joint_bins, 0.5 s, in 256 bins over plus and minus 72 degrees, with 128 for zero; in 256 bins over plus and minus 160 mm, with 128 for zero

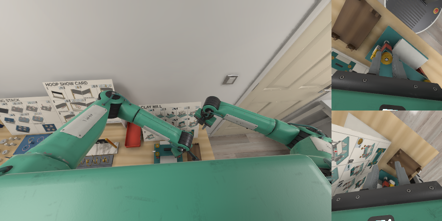R joints 38 52 -62 119 -123 90 104, 447 -251 200, 0 1 -100, -72 -70 0, 37. L joints 68 -2 -118 103 -119 71 -38, 302 -105 124, -1 0 -100, -44 90 0, 24. Torso joints 908. Base. Camera 126 -6 839, 58 -4 -82, -6 -100 0

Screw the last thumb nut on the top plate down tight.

128 128 128 128 128 128 128 85 142 119 115 128 137 112 27 0 128 128 128 128
